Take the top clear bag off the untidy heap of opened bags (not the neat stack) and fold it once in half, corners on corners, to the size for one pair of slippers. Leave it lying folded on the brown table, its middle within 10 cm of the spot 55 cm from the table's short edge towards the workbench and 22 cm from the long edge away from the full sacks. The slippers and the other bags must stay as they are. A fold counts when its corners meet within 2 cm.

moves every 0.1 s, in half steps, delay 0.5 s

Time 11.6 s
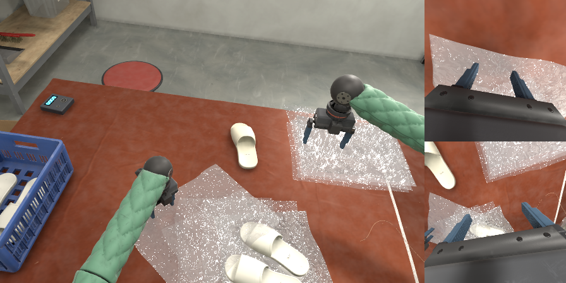C546 R606687433500600500599500487110e710657365 L475748403501600500575500566070e443691280

L499506498
L502504499
hold
hold
hold
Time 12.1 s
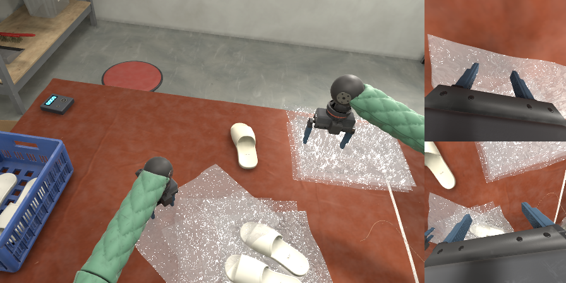C546 R607687433500600500599500487110e710657365 L475748403500600500575500566070e443691280

hold
L501504497
L501508497
L501510497
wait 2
R495500496501498502500 L499508498
R468506482505486504500e496478512 L485504498500496500500
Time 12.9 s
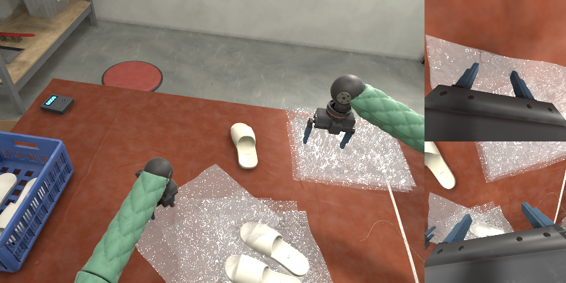C546 R607687433500600500599500487110e710656365 L475749403500600500575500566070e443692280

R440514467508476505497e486478516 L470500497500494500500
R429514461509472506500e473500510 L460500496500492500500
R424518457510468508495e468516505 L455500495501490502500
R427518458510468508500 L452500490501490502500
